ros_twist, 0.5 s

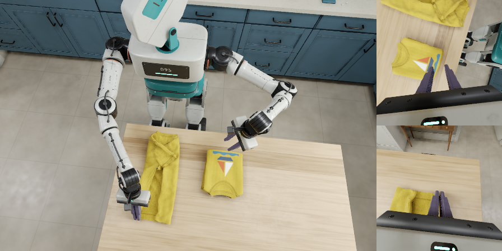R 745 -60 25, 49 3 -87, -2 -100 -5, 5. L 405 310 150, 1 -26 -97, -90 -42 11, 35. Base. Camera 771 170 1155, -40 -5 -92, -11 99 0

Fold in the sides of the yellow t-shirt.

right_twist: {linear: {x: 0.002, y: 0.000, z: 0.006}, angular: {x: 0.00, y: 0.00, z: 0.00}}
right_gripper: {position: 0.029}
left_twist: {linear: {x: 0.000, y: 0.000, z: 0.000}, angular: {x: 0.00, y: 0.00, z: 0.00}}
left_gripper: {position: 0.036}
cmd_vel: {linear: {x: 0.000, y: 0.000}, angular: {z: 0.000}}
